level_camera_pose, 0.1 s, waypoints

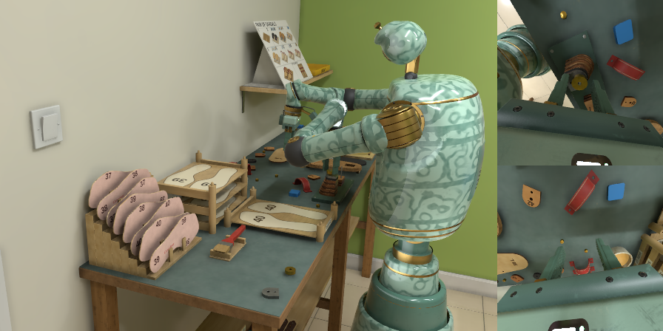R 158 493 1836, -10 99 0, -26 -3 -97, 56. L 301 540 1703, -1 100 -1, -54 0 84, 40. Base. Camera 645, 1 30 95, 100 -2 0
R539623709490599500474497403056 L575635676499600499446500584040 B500500500

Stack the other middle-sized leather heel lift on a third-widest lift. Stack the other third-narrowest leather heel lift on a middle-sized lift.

R540622710486599500454493412056 L575632676499600499446500584040 B500501500
